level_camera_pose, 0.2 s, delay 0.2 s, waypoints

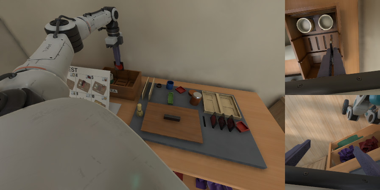R 366 229 -229, 0 100 0, -66 0 76, 128. L -155 362 675, 1 100 0, 24 0 97, 6. Base. Head 49 44. Camera 531, 0 69 72, 100 0 0
R591557193500600500434500576128 L461590419501600500524500597006 B500500500 E500500

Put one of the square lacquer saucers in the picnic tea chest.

L461598419501600500524500597000
